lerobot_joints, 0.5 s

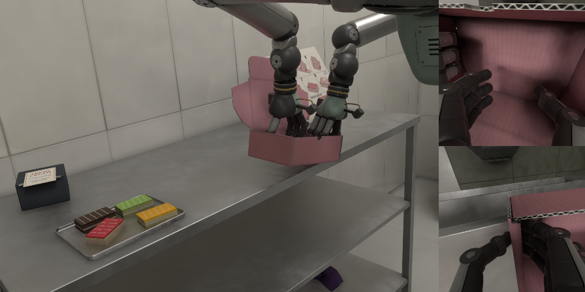R joints 78 43 -98 117 -62 -17 71, 457 -101 838, 12 26 -96, 3 96 27, 4, tips 0 -6 142, 23 15 145, 0 15 146, -23 16 146. L joints 98 16 -113 105 -64 -6 87, 498 25 878, 14 -7 -99, 2 100 -7, 64, tips 0 44 146, 23 -39 146, 0 -38 147, -23 -38 147. Torso joints 738. Base. Camera -222 851 1214, 74 -61 -29, -66 -75 -10
{"right_j1.pos": 78.4, "right_j2.pos": 42.6, "right_j3.pos": -98.3, "right_j4.pos": 116.6, "right_j5.pos": -61.9, "right_j6.pos": -16.8, "right_j7.pos": 70.8, "right_grip.pos": 3, "right_thumb_x.pos": 0.0, "right_thumb_y.pos": -5.8, "right_thumb_z.pos": 141.7, "right_index_x.pos": 23.0, "right_index_y.pos": 14.8, "right_index_z.pos": 145.2, "right_middle_x.pos": 0.0, "right_middle_y.pos": 15.4, "right_middle_z.pos": 145.6, "right_ring_x.pos": -23.0, "right_ring_y.pos": 16.0, "right_ring_z.pos": 146.1, "left_j1.pos": 98.5, "left_j2.pos": 16.4, "left_j3.pos": -113.1, "left_j4.pos": 105.1, "left_j5.pos": -63.5, "left_j6.pos": -5.8, "left_j7.pos": 86.8, "left_grip.pos": 51, "left_thumb_x.pos": 0.0, "left_thumb_y.pos": 44.0, "left_thumb_z.pos": 145.7, "left_index_x.pos": 23.0, "left_index_y.pos": -39.1, "left_index_z.pos": 146.5, "left_middle_x.pos": 0.0, "left_middle_y.pos": -37.6, "left_middle_z.pos": 146.8, "left_ring_x.pos": -23.0, "left_ring_y.pos": -37.6, "left_ring_z.pos": 146.8, "t1.pos": 738.2, "forward.pos": 0.0, "left.pos": 0.0, "turn_left.pos": 0.0}

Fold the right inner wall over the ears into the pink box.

{"right_j1.pos": 79.4, "right_j2.pos": 38.8, "right_j3.pos": -99.4, "right_j4.pos": 111.6, "right_j5.pos": -62.1, "right_j6.pos": -15.3, "right_j7.pos": 70.8, "right_grip.pos": 0, "right_thumb_x.pos": 0.0, "right_thumb_y.pos": 12.8, "right_thumb_z.pos": 129.8, "right_index_x.pos": 23.0, "right_index_y.pos": 2.9, "right_index_z.pos": 141.1, "right_middle_x.pos": 0.0, "right_middle_y.pos": 1.0, "right_middle_z.pos": 140.6, "right_ring_x.pos": -23.0, "right_ring_y.pos": -0.4, "right_ring_z.pos": 140.1, "left_j1.pos": 98.4, "left_j2.pos": 31.5, "left_j3.pos": -110.5, "left_j4.pos": 108.3, "left_j5.pos": -55.4, "left_j6.pos": -1.0, "left_j7.pos": 76.7, "left_grip.pos": 76, "left_thumb_x.pos": 0.0, "left_thumb_y.pos": 65.2, "left_thumb_z.pos": 141.6, "left_index_x.pos": 23.0, "left_index_y.pos": -52.0, "left_index_z.pos": 146.5, "left_middle_x.pos": 0.0, "left_middle_y.pos": -52.1, "left_middle_z.pos": 146.9, "left_ring_x.pos": -23.0, "left_ring_y.pos": -52.2, "left_ring_z.pos": 146.9, "t1.pos": 738.8, "forward.pos": 0.2, "left.pos": 0.1, "turn_left.pos": 0.0}
